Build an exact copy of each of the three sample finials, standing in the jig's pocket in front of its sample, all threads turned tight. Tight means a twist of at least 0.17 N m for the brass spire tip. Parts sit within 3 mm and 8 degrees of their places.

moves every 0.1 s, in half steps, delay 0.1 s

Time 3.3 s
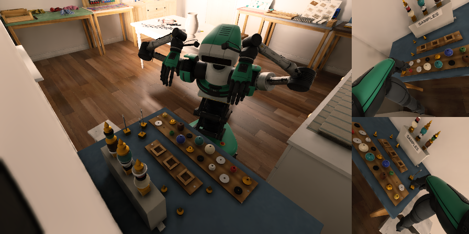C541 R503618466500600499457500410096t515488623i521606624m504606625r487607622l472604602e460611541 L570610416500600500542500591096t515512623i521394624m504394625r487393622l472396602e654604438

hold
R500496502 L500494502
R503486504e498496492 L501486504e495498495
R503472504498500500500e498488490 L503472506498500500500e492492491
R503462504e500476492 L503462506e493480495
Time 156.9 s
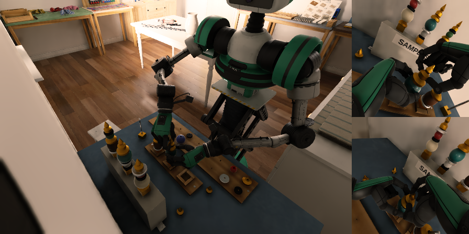C541 R500641370520597483445497417010t517529607i519563609m507543566r491540559l479540554e490613481 L502651368419534547550500587038t515483625i523430626m506431625r490457556l478458551e636639382

R502500500500612502500m500500497r499501498l500500498
R502500500500596502500t501506498i501492497m500500499r500501500l500500499
R502500500502570502500t499500500i501500500m500500502r500500501l500500501
R502498500502542502500t500499500i501501500m500500502
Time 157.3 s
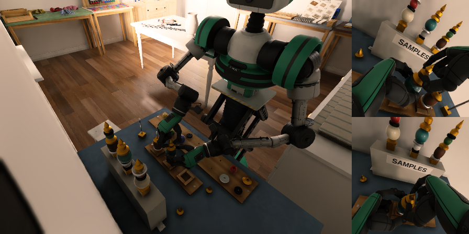C541 R500641369506596474406497467010t517529607i519564609m507543564r491541558l479540552e498619470 L502651368419534547550500587038t515483624i523430626m506431625r490457556l478458551e636639382

R500498500t500498500i501502500
R500496500502498502500t500497500i500502500
R498498500502478502500t500497499i500502499e485488515
R498498500500452500500t500493500i499507499m500500503r500500502l500500502
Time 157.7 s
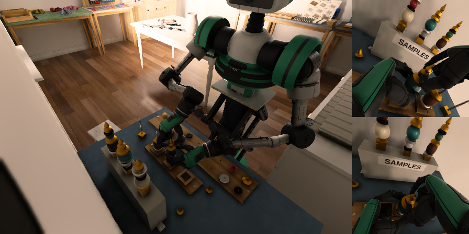C541 R499641369505597475405496469014t516526607i519566609m507543566r491540559l479540553e498619469 L501651368419534547550500587038t515483624i523430626m506431625r490457556l478458551e636639382

R498500500500420500500t500496500i498505499m500500506l501498503
R498500500500398500500t500498500m500500506r499501504
R498498500500390500500m500500505r499500504l500499503
R498498498498390498500r500500504
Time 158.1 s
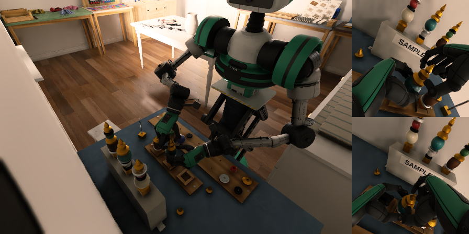C541 R500641369518597484442497419021t516522607i517571608m507543572r490540563l479539557e491614480 L501651368419535547550500587038t515483624i523430626m506431625r490457556l478458551e636639382

R498496498498392498500r500500502
R497496496498394498500r500500502l500500502 Lt502469491
R499496496498392498500m500500501
R501498494497390496500
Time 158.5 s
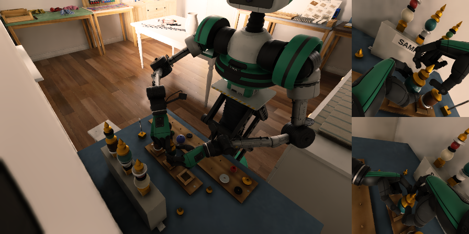C541 R500641370525597501512498401020t516522607i517571608m507543574r490540566l478539559e487607476 L501651368419535547550500587038t515483624i523430626m506431625r490457556l478458551e636639382

R503498493499388496500
R503498495500402498500t501505500i500495500
R504498497498428500500
R502500500498456500500i500495500
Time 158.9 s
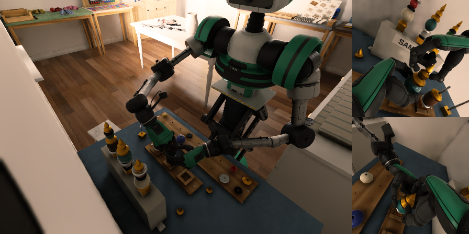C541 R500641369521597516570497429015t517525607i517568608m507543574r490540566l478539560e491601457 L501651368419534547550500587038t514484624i523430626m506431625r490457556l478458551e636639382

Rt500502500i500495500
R500500502i501495500
Rt500502500i501495500
R500500502502508500500t500500499i500498499
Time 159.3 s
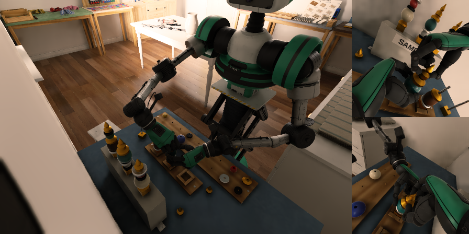C541 R500641369519597517576496435011t517527607i518564609m507543574r490540566l478539560e492600454 L501651368419534547550500587038t514484624i523430626m506431625r490457556l478458551e636639382

R500500502502522500500t501505498i501494497m500500498r500500498l501501498
R498500502500546500500t501510496i502490494m500500497r500500497
R497500505500576500500t501512496i502488494m500500497l501500497e473528591
R497500505500598500500m500500497r500500497l501500497
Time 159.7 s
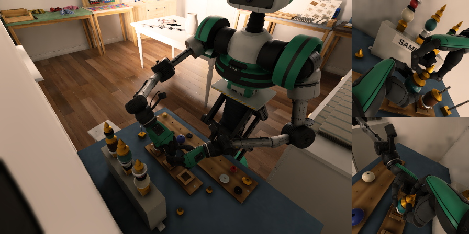C541 R500641369523597511553497415010t517528606i518563608m507543572r490540564l479539557e489604464 L501651368419534547550500587038t514484624i523430626m506431625r490457556l478458551e636639382

R499500506500606500500t501512495i502486494m500500497r500500497
R503500506500606500500m500500497r500500497l500500498
R503500504500606500500m500500497r500500497l500500498
R505502503500604500500
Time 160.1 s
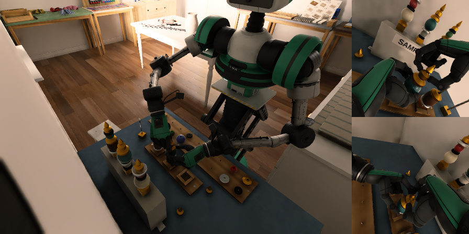C541 R500641370525597493483498401010t517528607i518563608m507543568r490540560l479539554e486607481 L501651368419534547550500587038t514484624i523430626m506431625r490457556l478458551e636639382

R505502503500606500500m500500497r500501497l500501498
R503502504500610502500
R502502502500612502500i503486493m500500497l500501498
R504500499500604502500t501508497i502491496m500500499l500500499
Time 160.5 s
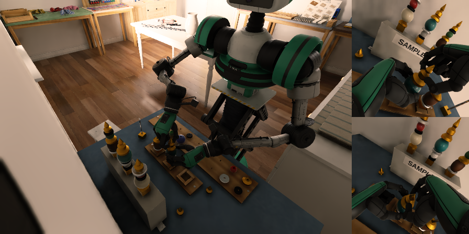C541 R499641370514596477421497439010t517529607i518563609m507543565r490541558l479540552e492614477 L502651368419535547550500587038t514484624i523430626m506431625r490457556l478458551e636639382

R504500499500578502500t500502499i500498499m500500501r500500501l500500501
R502500500502550502500t500499500i499500500
R500498500502524502500t500498500i499501500
R500496500502504502500t500497501i500502500
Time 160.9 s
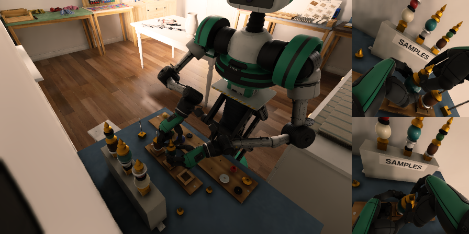C541 R499641369503596474403497475011t517527607i517564609m507543566r490541558l478540553e498618468 L501651368419534547550500587038t514483624i523430626m506431625r490457556l478458551e636639382

R500498500502484500500t500497500i500503499
R500500500502460500500t499493500i499508499m500500502r500499502l500500501e474486534
R498500500500428500500t499495499i499506499m500500505r500500502l500500502
R498498500500404500500t500498499m500500506r500500502
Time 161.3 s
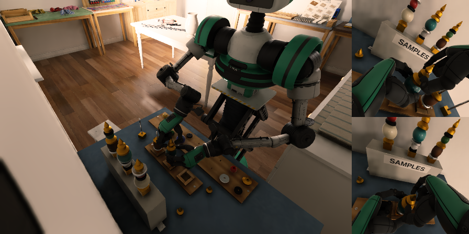C541 R500641369510597477413497451021t516521607i517571608m507543568r490540560l478540554e493616473 L502651368419534547550500587038t514484624i523430626m506431625r490457556l478458551e636639382

R496498501498392498500m500500505r500500502 Lt504468492m500513495
R498498500498390498500m500500504r500500502l500500502
R498498498498392498500t500501500r500500502
R499494496498394498500r500500502
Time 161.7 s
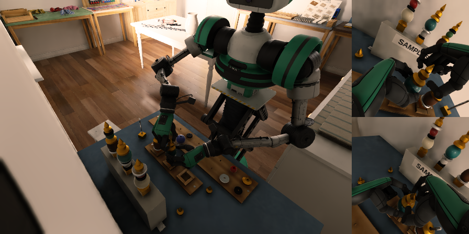C541 R500641370523597490470498405021t517522606i517572608m507543574r490540562l478540556e487609481 L501651368419535547550500587038t515484624i523430626m506431625r490457556l478458551e636639382

R497496494498394498500r500500502l500500502
R499496494498394498500r500500502
R501496496498392498500r500500502
R503496495498394498500r500500502l501499502
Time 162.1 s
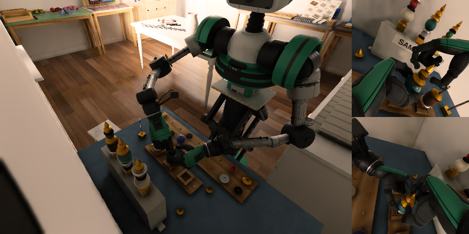C541 R500641370524597508541498409020t517522607i517572608m507543574r490540565l478540558e487604469 L501651368419535547550500587038t515484624i523430626m506431625r490457556l478458551e636639382

R504496497498416498500
R504498497500444498500
R502498502500474500500
R500498502500490502500
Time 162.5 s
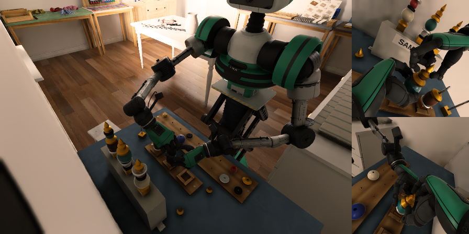C541 R500641369520596517576496435020t517522607i517572608m507543574r490540566l479539560e492599454 L502651368419534547550500587038t515484624i523430626m506431625r490457556l478458551e636639382

R498500502
hold
hold
R502502500t501505500i501495500
R500504500
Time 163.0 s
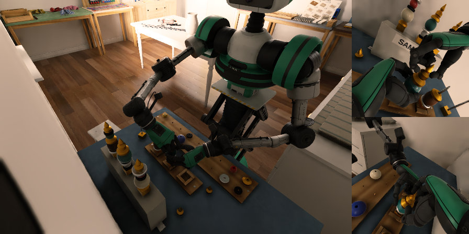C541 R500641369519597518576497435020t517522607i517572608m507543574r490540566l479539560e492599454 L501651368419534547550500587038t515484624i523430626m506431625r490457556l478458551e636639382

Ri501495500
R500500500500502500500i500495500
Rt500501500i500495500
R500500500500504500500t500501500i500495500
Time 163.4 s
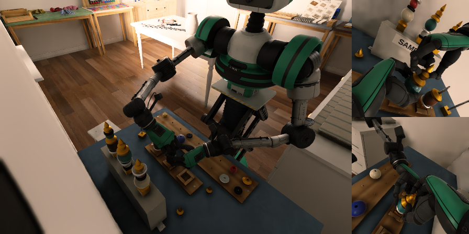C541 R500641369519597518576497435012t517527607i517565608m507543574r490540566l479539560e492599454 L501651368419534547550500587038t515484624i523430626m506431625r490457556l478458551e636639382

R500500500500516500500t500500499i501498499
R498500502500534500500t500505497i501494496m500500498r500500497l500500498
R497500505500564500500t501510495i502490494m500500497e473524579
R497500505500590500500t501511496m500500497l501500497
